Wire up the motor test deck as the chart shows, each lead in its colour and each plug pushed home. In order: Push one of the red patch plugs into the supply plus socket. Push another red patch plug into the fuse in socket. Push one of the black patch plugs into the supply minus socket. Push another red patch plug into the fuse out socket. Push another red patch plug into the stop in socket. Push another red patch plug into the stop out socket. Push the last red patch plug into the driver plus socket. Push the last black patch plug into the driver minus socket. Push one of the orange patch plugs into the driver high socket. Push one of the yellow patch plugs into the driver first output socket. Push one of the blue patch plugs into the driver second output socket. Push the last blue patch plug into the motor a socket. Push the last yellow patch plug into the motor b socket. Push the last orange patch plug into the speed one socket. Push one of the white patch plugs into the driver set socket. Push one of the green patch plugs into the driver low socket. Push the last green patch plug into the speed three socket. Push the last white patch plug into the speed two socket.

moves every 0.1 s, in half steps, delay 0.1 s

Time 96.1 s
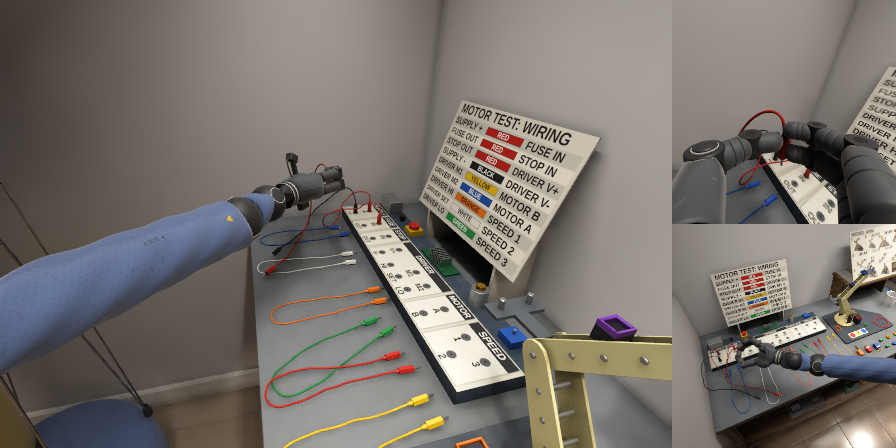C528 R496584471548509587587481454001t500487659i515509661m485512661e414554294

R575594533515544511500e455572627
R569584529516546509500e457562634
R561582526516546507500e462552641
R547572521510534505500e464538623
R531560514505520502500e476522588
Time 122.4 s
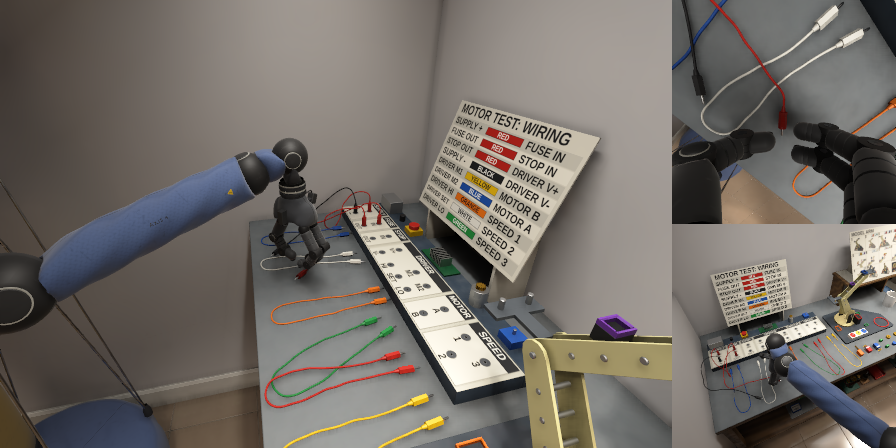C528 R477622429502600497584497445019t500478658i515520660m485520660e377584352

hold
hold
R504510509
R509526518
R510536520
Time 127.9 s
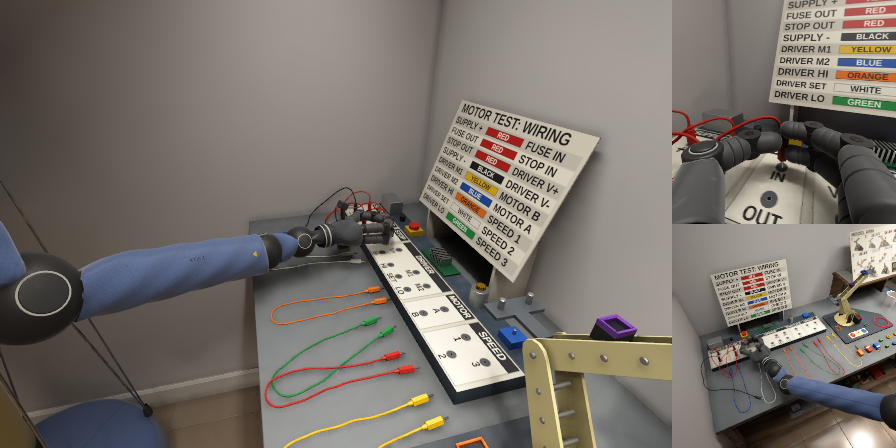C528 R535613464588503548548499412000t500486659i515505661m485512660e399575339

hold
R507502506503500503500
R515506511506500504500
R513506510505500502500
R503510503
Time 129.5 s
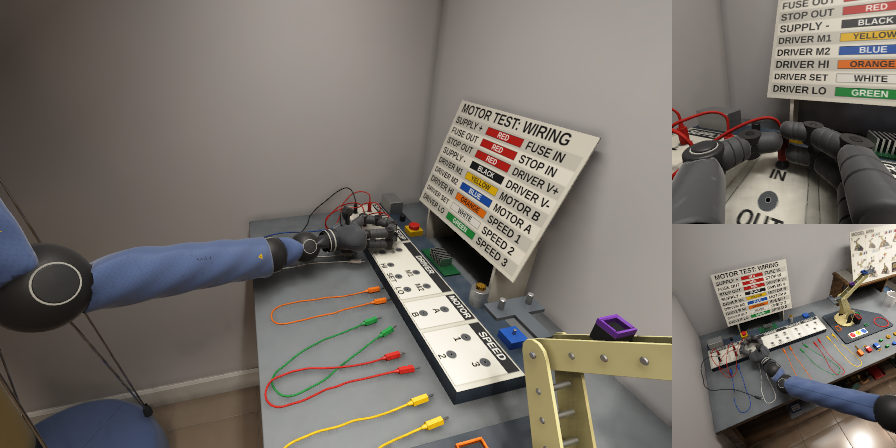C528 R538617465588503548548503412000t500487659i515505661m485513661e399574344

R496518501
R496522501e505496509
R496524500
R497522499
R498524501499500503500
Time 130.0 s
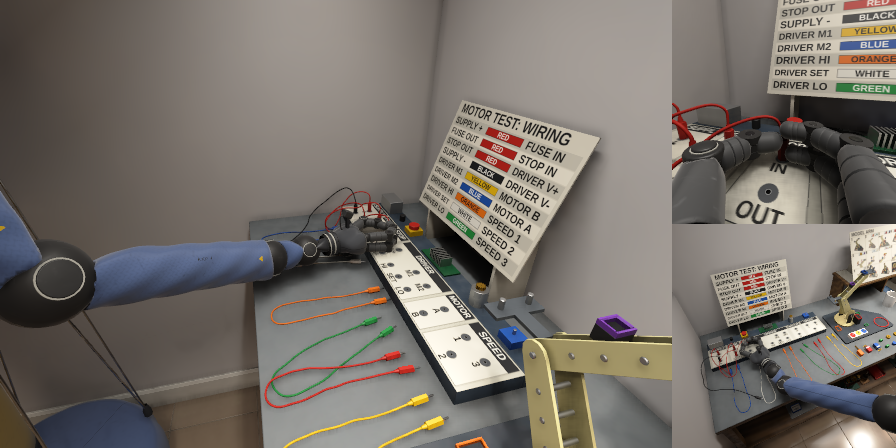C528 R538620465588502548548503412000t500486659i515504660m485512661e400574346

hold
hold
R496512500500500500500
R496502500i500486491
R496498500502500499500t500512492i500492494m500490493
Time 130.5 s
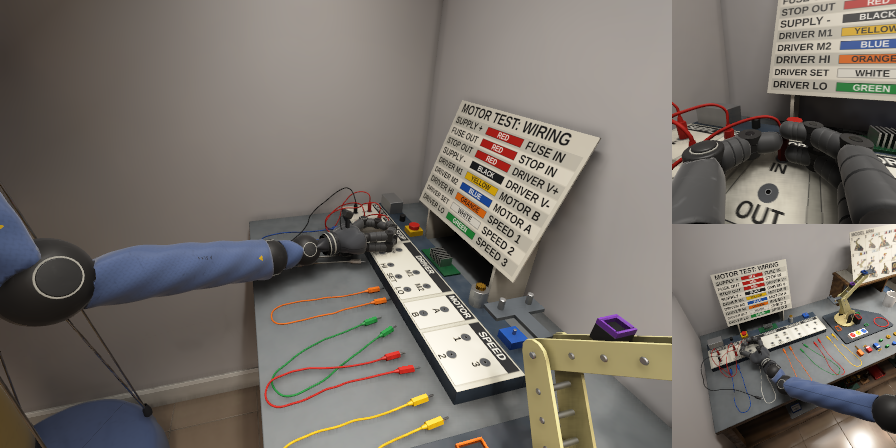C528 R538620465588502548548503412000t500486659i515504660m485512661e400574346

Rt500501497i500505498m500499497
R496498501t500494500i500512499m500506499
Rt500492501i500513500m500507500
Rt500492501i500512501m500507500
Rt500496500i500506501m500506500
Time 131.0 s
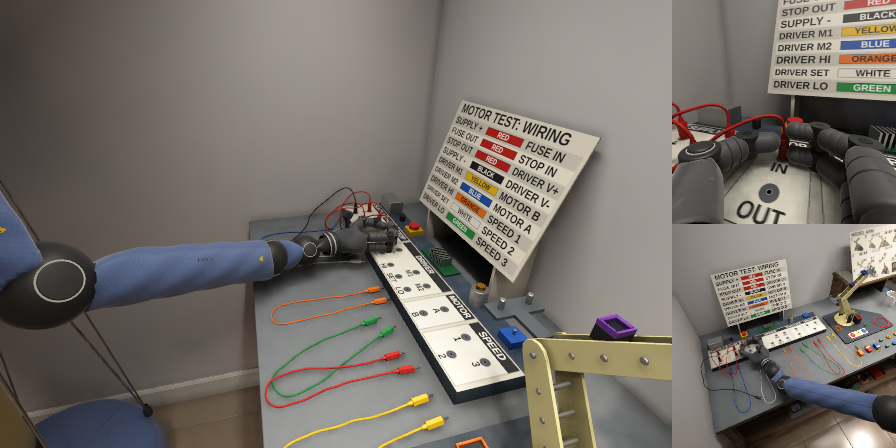C528 R538620466588502548548503412010t500482658i515513659m485516660e399574345

Rt500500499m500504500
Rt500501500
R497496499
R497492499
R490484495m500500501
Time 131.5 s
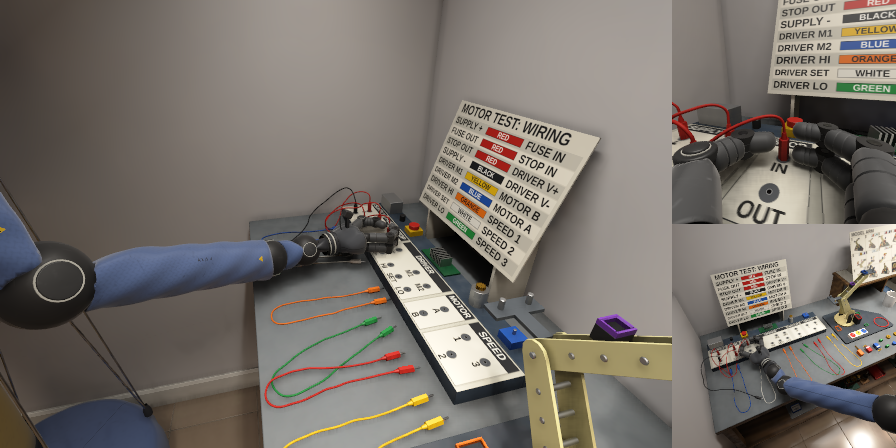C528 R538620465588502548548503412018t500479659i515519660m485521660e399574345

R480474493t500499500i500501500
R472464487m500499500
R466456485e491502454
R464454484
R466458483m500499500
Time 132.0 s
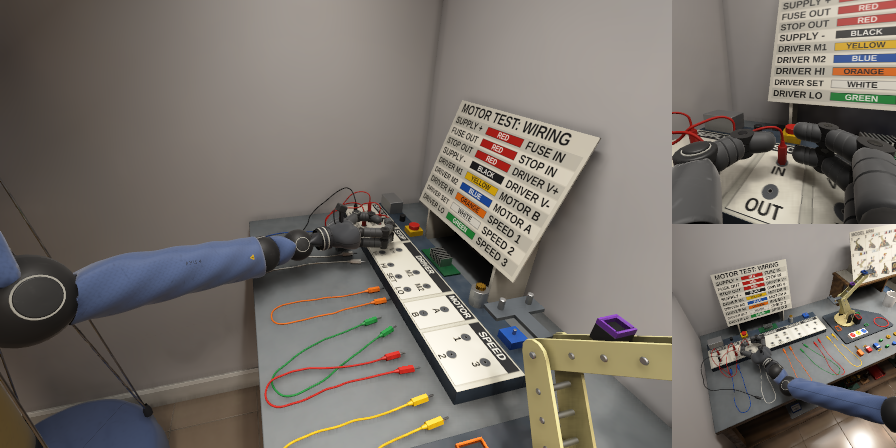C528 R534614463588502548548503412019t500479659i515520660m485521660e396576337

R477472492
hold
hold
R498498501
R497494499497500499500
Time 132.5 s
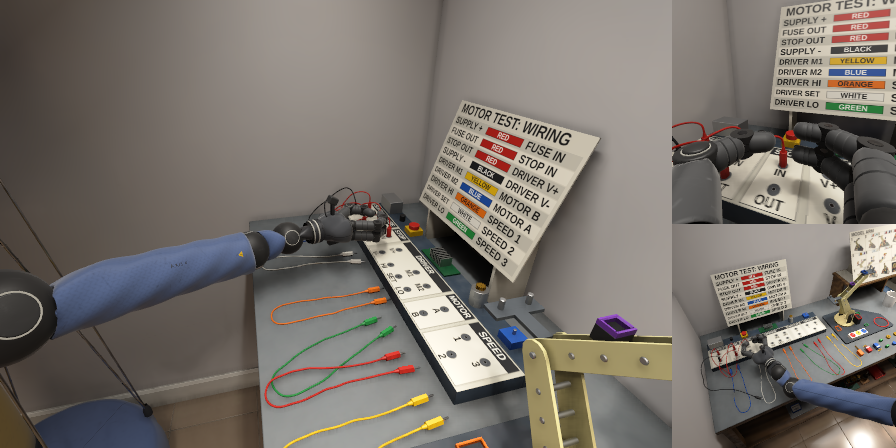C528 R528608460588502548548503412019t500479659i515520660m485520660e395576331

R496484489490500502500
R498472477480498503500
R497470458463492504500
R499474441448486505500e554446385
R496482424441478503500e564428366
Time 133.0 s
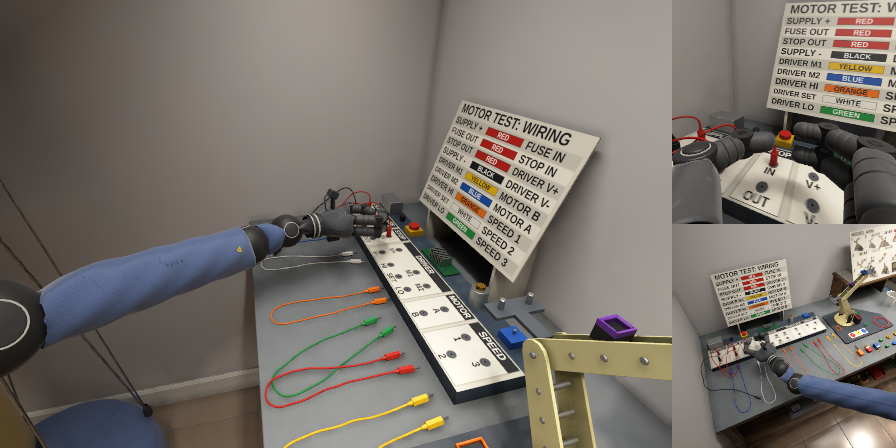C528 R528605457587508548549495413019t500479659i515520660m485520660e397573322

R498486417441472501500e564416366
R497492413442466499500e562406371
R498496413443464496500e559398381
R496500412445460496500
R498502411447458495500
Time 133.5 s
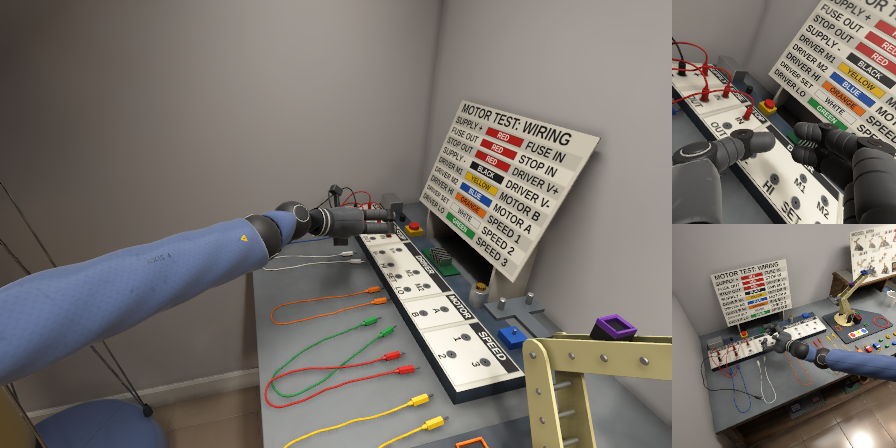C528 R528602435575536556566452443019t500478659i515520660m485520660e413552289

R497504409447456495500
R498504413448456494500
R497506415450456493500e541406446
R498508417452454493500e541412456
R499508419453452495500e538418466
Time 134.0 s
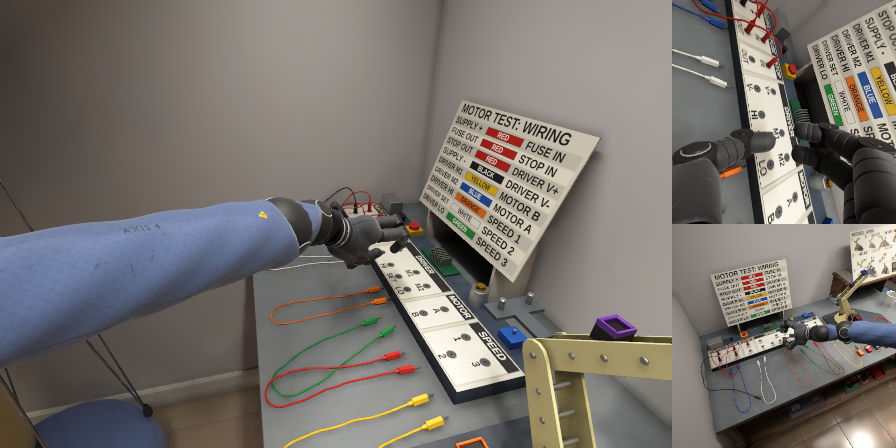C528 R528605412557557558572431497019t500478659i515520660m485520660e423529269

R498510423453452495500e534428478
R497508426453450495500
R497510431455450496500
R498510434455450496500
R499512441456450498500
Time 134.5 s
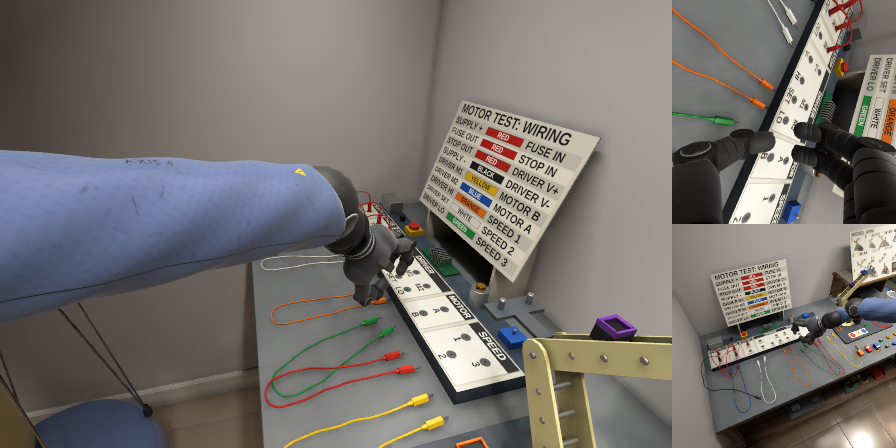C528 R528609392539576552555436553019t500478659i515520660m485520660e431511263

R499512442455450500500
R499512447455450500500
R498512451456450502500
R498514456455450505500
R499514464455450507500e560472571
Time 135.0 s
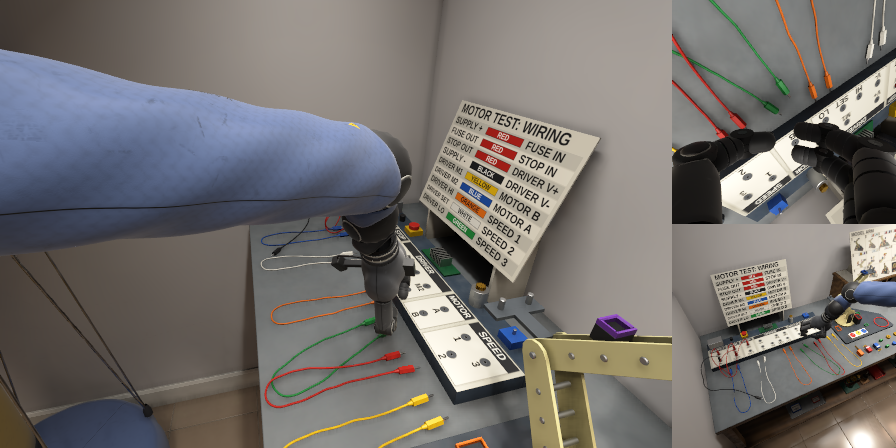C528 R527613378524590536524459588019t500478659i515520660m485520660e440501268

R499514468456450508500
R499512475455450511500
R498514479458454512500
R499516485466466511500
R498518488478478509500
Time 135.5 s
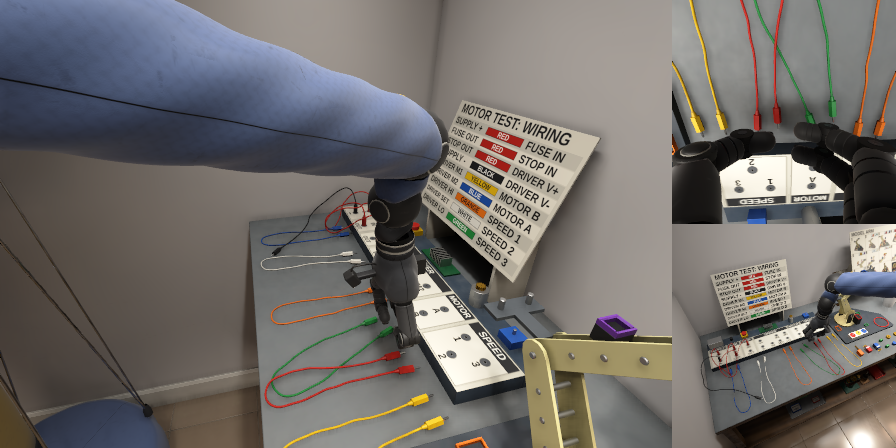C528 R527618368509600505478497598019t500478659i515520660m485520660e453496286

R497510493487490505500
hold
hold
hold
hold
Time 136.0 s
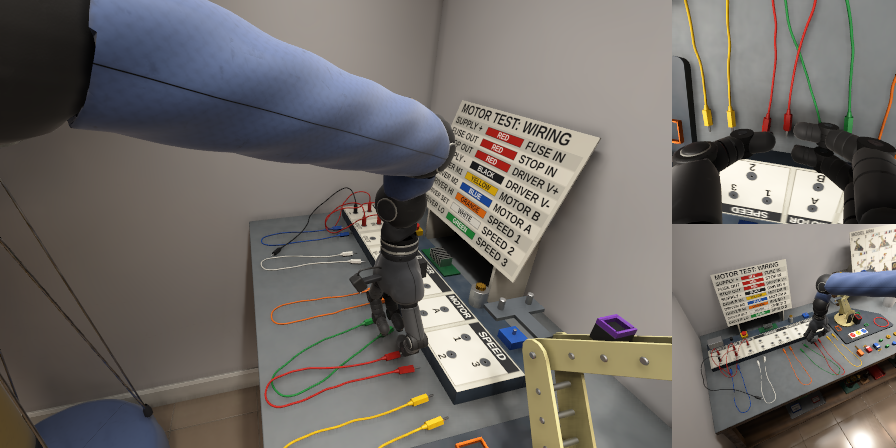C528 R527621366505600495469506595019t500478659i515520660m485520660e456496294

hold
R489512500
R480526497
R477536496
R481538496
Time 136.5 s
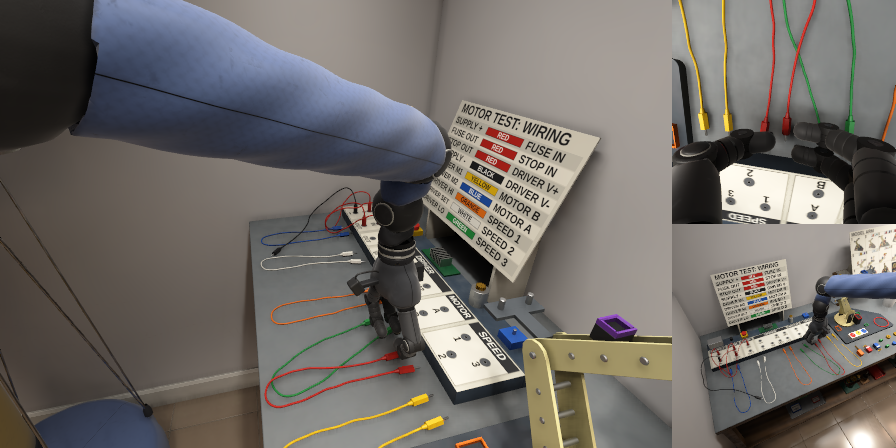C528 R526624365505600495469507595019t500478659i515520660m485520660e456497294

R489534498
R494528500
R496522501
R498518501500500500500
hold
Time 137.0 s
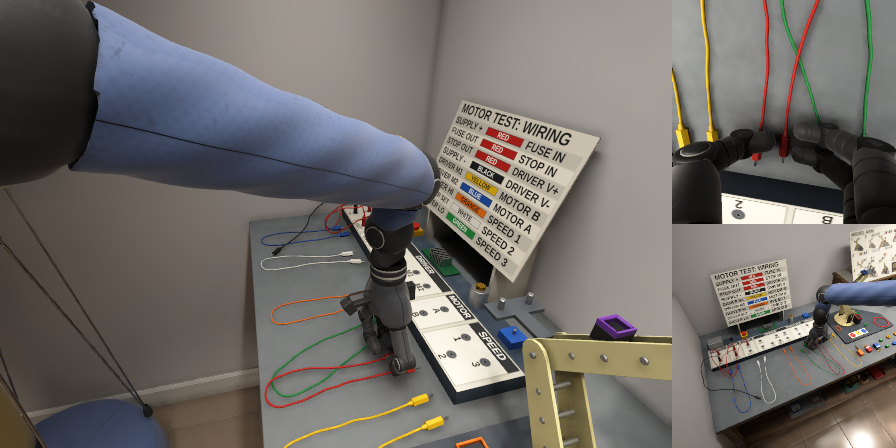C528 R523633365504600495469507595019t500478659i515520660m485520660e454502295

R498500501
Rt500504500i500496501m500496500
Rt500505500m500495500
Ri500496501m500495500
Rt500504500i500495500m500495500
